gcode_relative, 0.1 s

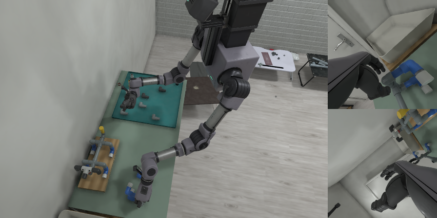R 564 -6 405, -1 44 90, 51 77 -38, 73, tips 15 3 125, 24 91 125, 5 90 125, -11 40 66, -27 38 59. L 576 494 157, 1 0 -100, -52 -85 0, 44, tips 15 -18 124, 23 -75 125, 5 -78 125, -11 -41 61, -27 -38 55. Base. Camera 558 799 1428, -16 -55 -82, -97 23 3

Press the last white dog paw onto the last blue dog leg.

T1 G91 G1 X0.0 Y0.0 Z0.0 A0.0 B0.0 C0.0 S72.4
T2 G91 G1 X0.0 Y-0.4 Z6.2 A0.0 B0.0 C0.0 S50.3
T2 M100 (middle) 0.0 1.8 -0.5
